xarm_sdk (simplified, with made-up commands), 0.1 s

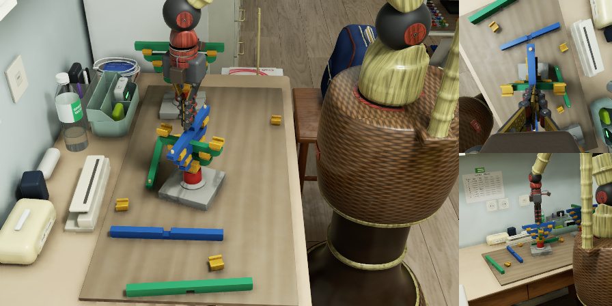R 559 92 238, 1 0 -100, 92 -38 1, 0. Camera 493 1158 955, -3 -79 -61, -100 4 0
arm.set_servo_cartesian([559.5, 92.1, 238.4, 179.3, -0.2, 67.6])
arm.set_gripper_position(0)

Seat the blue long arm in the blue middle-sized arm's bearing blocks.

arm.set_servo_cartesian([559.4, 91.1, 234.8, 179.3, -0.3, 67.6])
arm.set_gripper_position(3)
